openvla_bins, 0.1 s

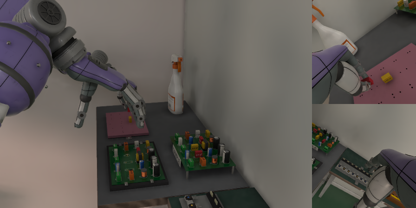R -93 32 632, 1 93 37, 99 -6 14, 96, tips 15 -12 123, 21 106 124, 4 106 125, -13 107 122. L -112 10 1297, 5 93 37, -98 12 -15, 0, tips 15 -37 124, 18 -57 126, 6 -44 68, -10 -40 60. Base. Camera 546, -1 -93 -37

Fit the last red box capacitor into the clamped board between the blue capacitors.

128 128 128 128 128 128 255 128 128 128 128 128 128 128 128 128 128 128 128 128 126 120 129 120 125 1 128 128 128 128 129 127 128 128 126 128 127 127 128 128 128
